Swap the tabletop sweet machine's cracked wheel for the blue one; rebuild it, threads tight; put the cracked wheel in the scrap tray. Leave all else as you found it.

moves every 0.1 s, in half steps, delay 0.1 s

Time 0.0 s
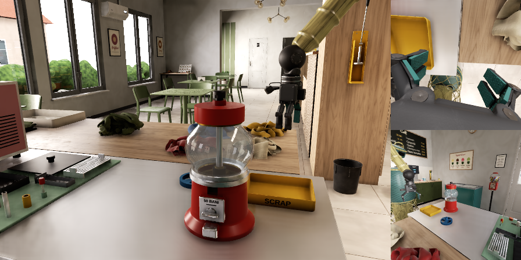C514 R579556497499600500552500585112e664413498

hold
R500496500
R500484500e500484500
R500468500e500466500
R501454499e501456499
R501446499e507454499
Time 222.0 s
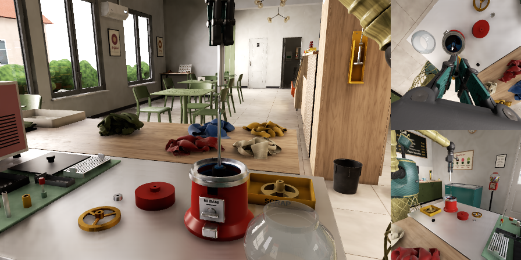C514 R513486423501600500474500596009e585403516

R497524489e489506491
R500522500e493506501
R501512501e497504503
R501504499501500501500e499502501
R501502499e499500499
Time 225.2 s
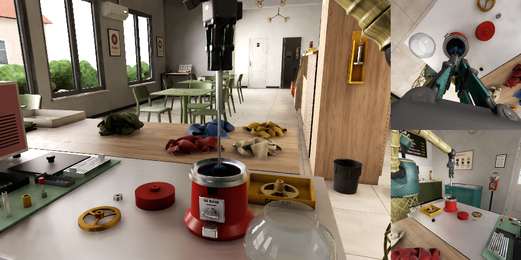C514 R512501420500600500473500596009e579405512

R501512499
R500512500
R500500500
hold
hold
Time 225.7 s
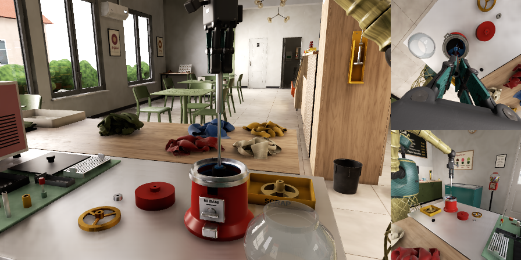C514 R513502420500600500473500596009e578406513

hold
hold
hold
hold
R500498500
R501496501
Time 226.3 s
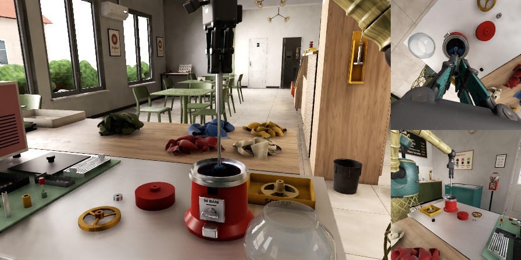C514 R512502420500600500473500596009e578406513

R501500501
R501506501
R500510500
R500500500500500500500
hold
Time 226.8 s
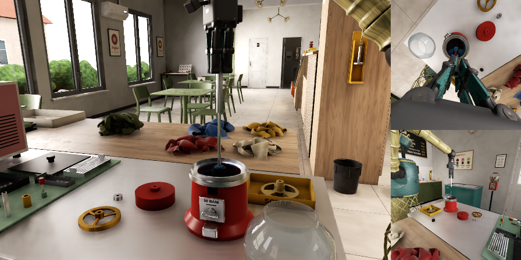C514 R513502420500600500473500596009e579406513

hold
hold
hold
hold
hold
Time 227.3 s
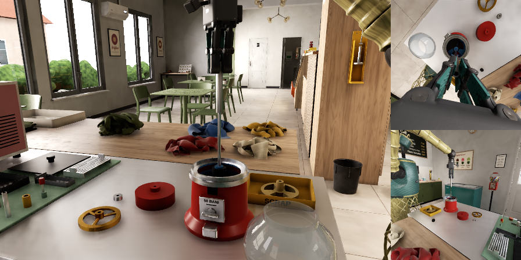C514 R512502420500600499473501596009e579406513

R500498500501500499500
R499496501
R499500501
R501506501
R501510501
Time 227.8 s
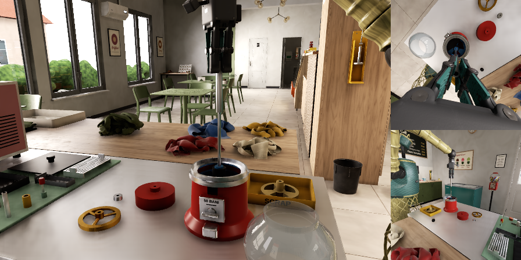C514 R512502420501600499473501596009e578407513

R500500500500500500500
R500500500501500499500
hold
hold
R500500500501500501500
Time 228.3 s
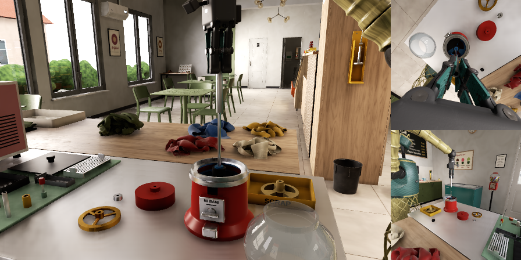C514 R512502420501600499474501596009e579407513

R500500500
hold
R500498503
R500496503
R500500503
R499504501504500502500
R500510500
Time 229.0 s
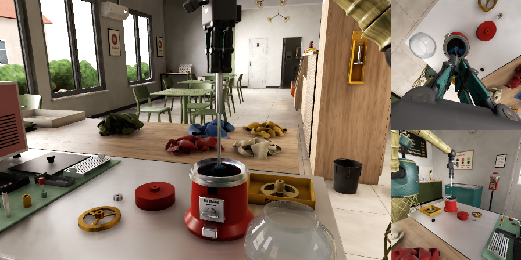C514 R512502420500600498474502596009e579407513

R500500500500500500500
R499500501500500500500
hold
hold
hold
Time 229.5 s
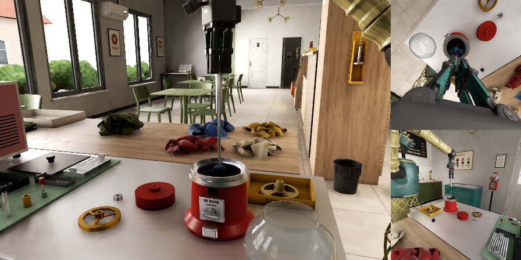C514 R512502420501600498474502596009e579407513

hold
hold
R501502501503500500500
R501504501
R501506501
R501506501
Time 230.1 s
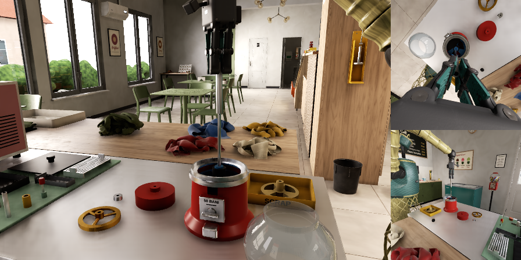C514 R512503420500600499474501596009e579406513

R500506503
R499506501
R500506500
hold
R501502501
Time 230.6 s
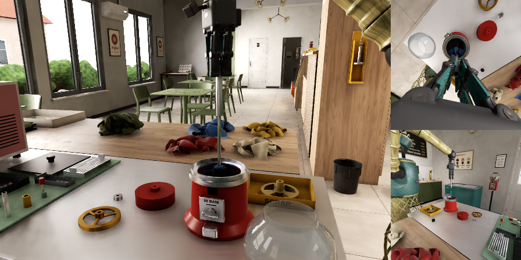C514 R512504420501600499473501596009e578407513

R500502503
R500504503
R500506503
hold
R500502500
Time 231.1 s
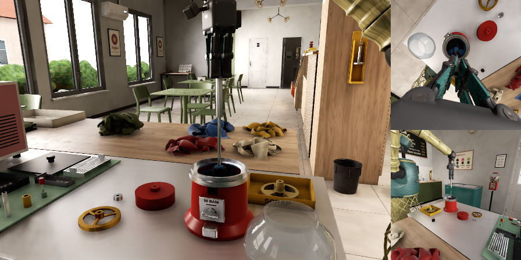C514 R512505420500600499473501596009e578407513

R500504500
hold
R500504503
hold
R500504503
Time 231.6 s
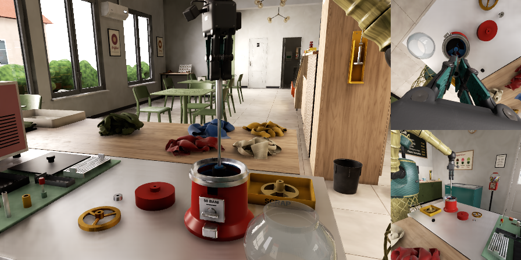C514 R512506420501600499473501596009e578407512

hold
R501504501
R501504501
hold
R500502503
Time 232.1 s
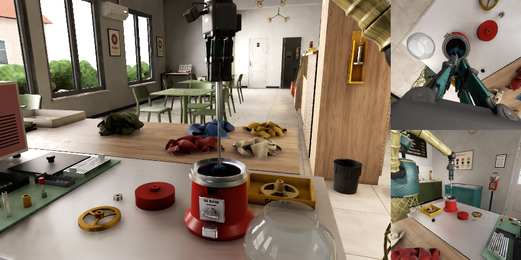C514 R512507420500600499473501596009e578407512

R500504503
R500506503
hold
hold
R500504503
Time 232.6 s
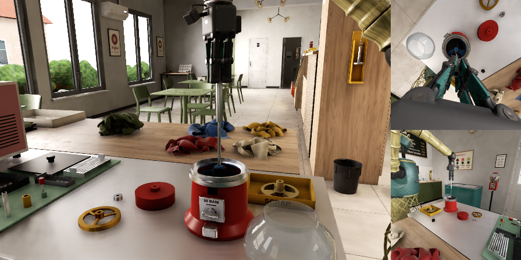C514 R512508420501600499473501596009e577407512

hold
R500504503
hold
R500504503
R500504503
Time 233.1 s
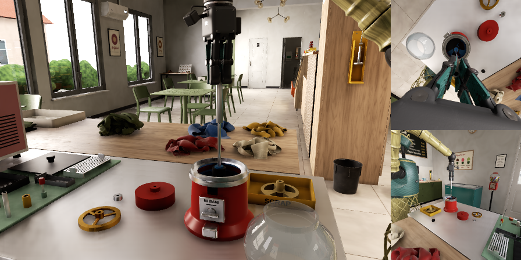C514 R512508420501600499473501596009e577408512

R500504503
R500504503
hold
R500504503
R500504503
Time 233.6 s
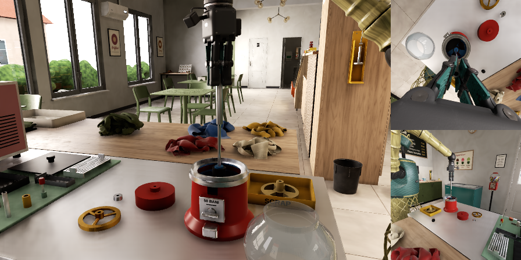C514 R512509420501600499473501596009e577408512

R500504503
R500504503
R500504503
R500504503
R500504503
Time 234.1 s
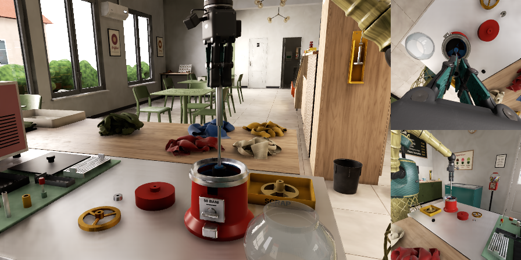C514 R512510420501600499473501596009e577408512

R500504503
R500504503
R500504503
R500504503
R500504503
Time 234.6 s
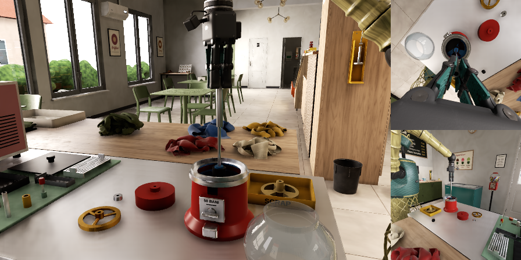C514 R512511420501600499473501596009e576408512

R500504503
R500504503
R500504503
R500504503
R500504503
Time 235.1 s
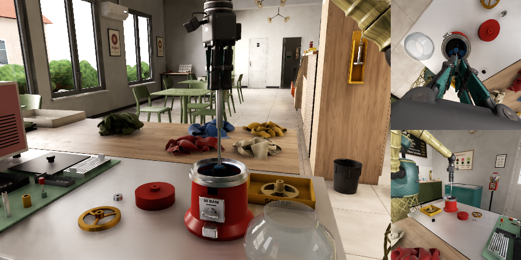C514 R512512420501600499473501596009e576408511

R500504503
R500504503
R500504503
R500504503
R500504503
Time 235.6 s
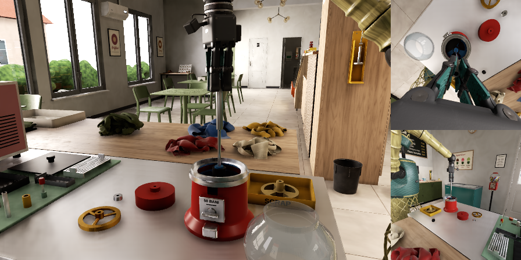C514 R512513420501600499473501596009e576408511

R500504503
R500504503
R500504503
R500504503
R500504503
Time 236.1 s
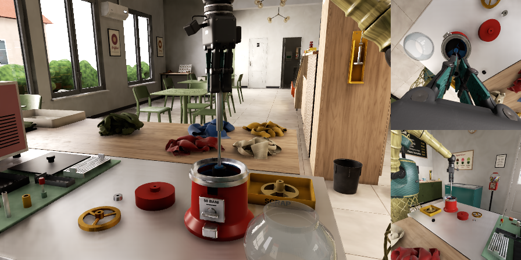C514 R512513420501600499473501596009e576409511

R500504503
R500504503
R500504503
R500504503
R500504503
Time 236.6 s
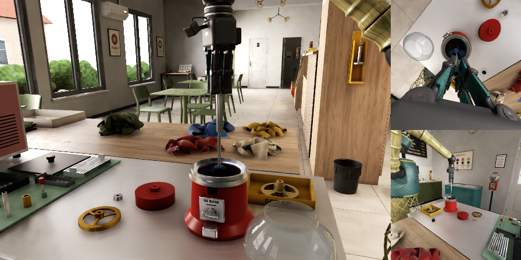C514 R512514420500600499473501596009e575409511

R500504503
R500504503
R500504503
R500504503
R500504503
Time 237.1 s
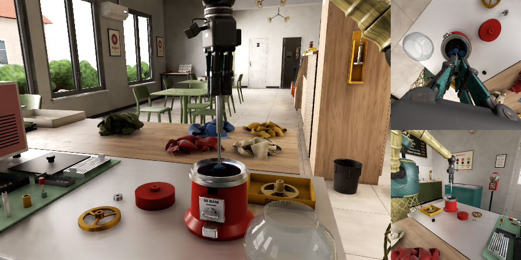C514 R512515420500600499473501596009e575409511

R500504503
R500504503
R500504503
R500504503
R500504503
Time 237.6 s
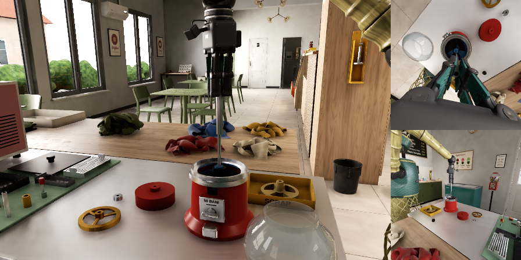C514 R512516420500600499473501596009e575409510

R500504503
R500504503
R500504503
R500504503
R500504503
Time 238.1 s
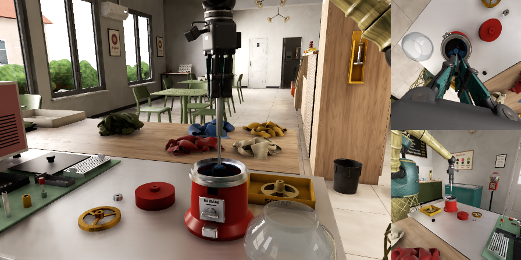C514 R512516420500600499473501596009e575409510

R500504503
R500504503
R500504503
R500504503
R498504504
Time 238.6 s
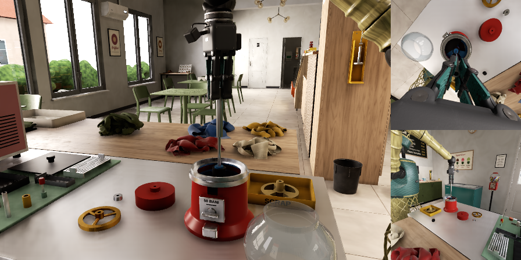C514 R512517420500600499473501596009e574409510

hold
R500504503
hold
R500504503
R498504504
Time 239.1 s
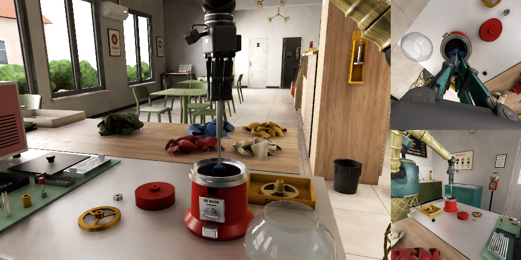C514 R512518420500600499473501596009e574409510

hold
R500504503
R500504503
R500504503
R498504504
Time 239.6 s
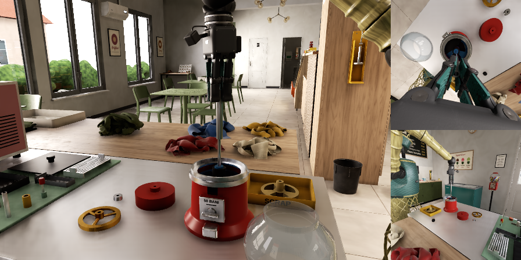C514 R512519420500600499473501596009e574410510

hold
R498504504
R500504503
R500506503
hold
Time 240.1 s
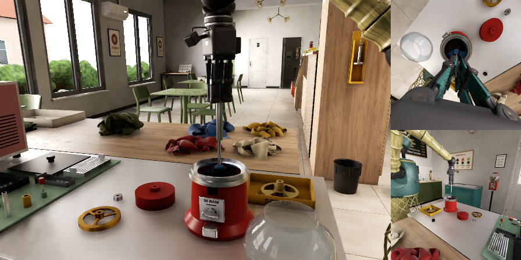C514 R512519420500600499473501596009e574410509

hold
R498504504
hold
R498504504
R501504504
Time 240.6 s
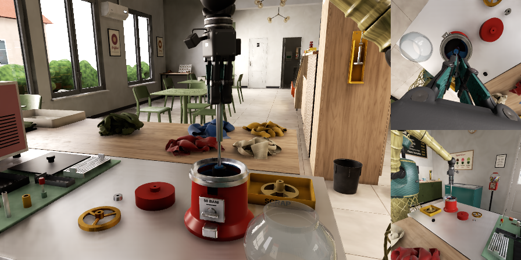C514 R512520420501600499473501596009e574410509

R501506504
hold
hold
R498504504
hold
R498506504
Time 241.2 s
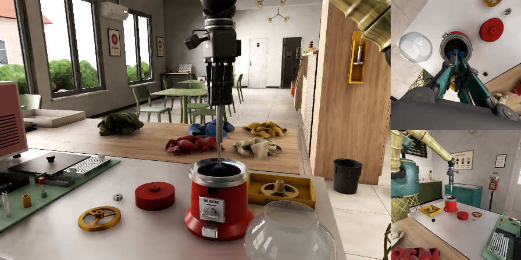C514 R512521420500600499473501596009e573410509

hold
hold
R501504504
R501506504
hold
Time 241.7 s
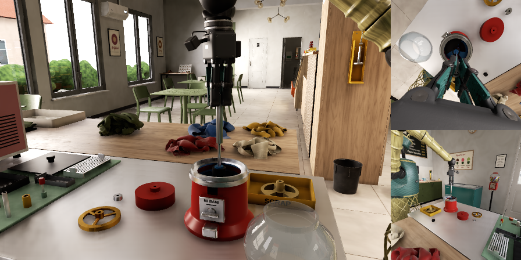C514 R512521420500600499474501596009e573410509

hold
R498502504
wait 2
R498514504503500500500
R500528506504500502500
R500548506
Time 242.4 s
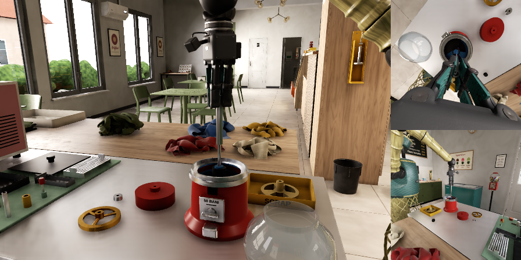C514 R512522420500600500473501596009e573410508

R500560506e479520487
R500554506
R500538506
R500524506
R500516506
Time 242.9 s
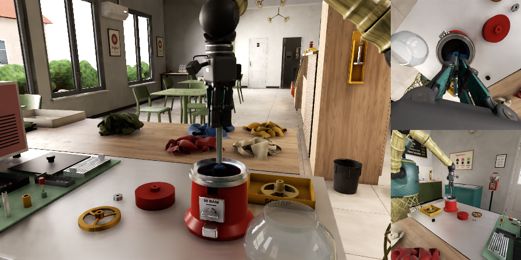C514 R512535420500600501473499596009e569414505

hold
R500504506
hold
hold
R500500500500500500500
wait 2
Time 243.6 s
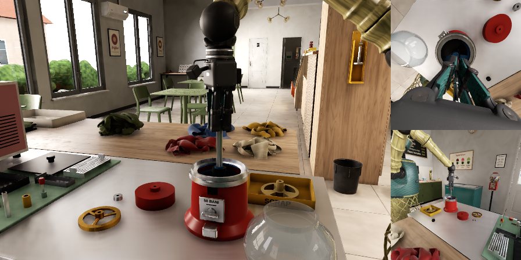C514 R512536419500600501473499596009e568414504

hold
R500500500
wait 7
R500502503500500500540
R500504503500500500540
R500504503500500500540
R500498500500500500540
R500488500500500500540
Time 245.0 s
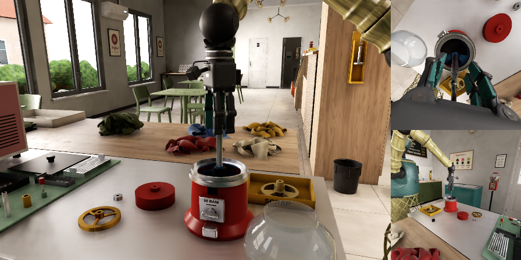C514 R512537420500600501473499596056e568415504

R501472499500500500540
R501448499500500500524
R502428496e524478513
R510422485501496499500e524478508
R518428469501490499500e521476496
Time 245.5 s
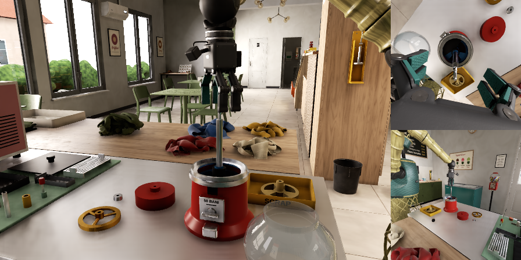C514 R513524419500600500473499596112e572411506

R533446447500480500500e512480481
R543466429500474500500e502486468
R550486419501470499500e493494455
R551502417501466499500e486500450
R551516417499464499500e480504447
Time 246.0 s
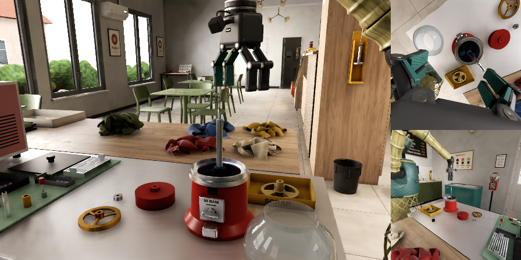C514 R523514403500600502453499588112e574406500

R550526419499464499500e477510447
R547538425499466499500e473518445
R544552431499466499500e470524445
R537566440497464500500e466530447
R533578450499464501500e463538449
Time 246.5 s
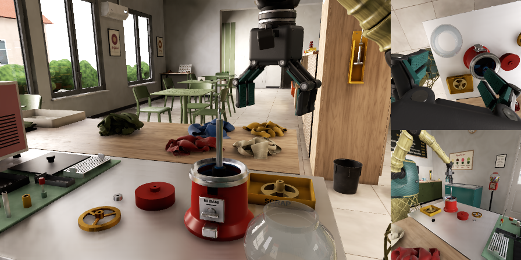C514 R536524382500600501426499567112e568409485

R527588461500466500500e462546454
R519592471499466499500e462550459
R512596481499468499500e461552465
R509596486497472500500e464552468
R506586492499480501500e471546472
